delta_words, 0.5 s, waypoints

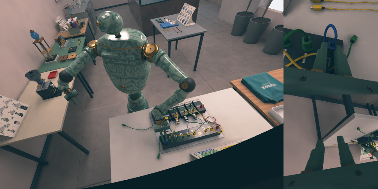R -702 835 731, 55 65 -52, 69 -1 72, 26. L 50 904 373, 16 67 -73, -98 1 -20, 14. Base. Camera 985, -9 73 68, 99 13 0

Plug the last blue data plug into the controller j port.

R right 0 L right 0 open 12 B500500500
